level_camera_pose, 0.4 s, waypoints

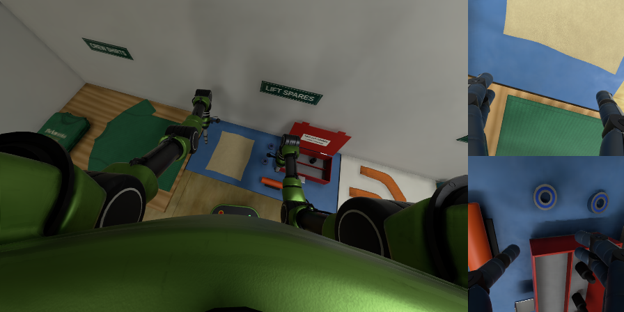R 266 906 339, 5 97 23, 23 -23 94, 70, tips 0 -43 146, 12 45 147, -12 45 147. L -164 853 526, 0 100 0, -10 0 -100, 126, tips 0 75 145, 12 -74 147, -12 -74 147. Base. Camera 1014, 0 92 39, 100 0 0
R566727335505597523523477594070t500500500i500500500m500500500 L459713382500600500490500400126t500500500i500500500m500500500 B500500500

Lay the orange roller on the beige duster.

R564733306505598517530482594081t500492500i500504500m500504500 L459713381500600500490500400126
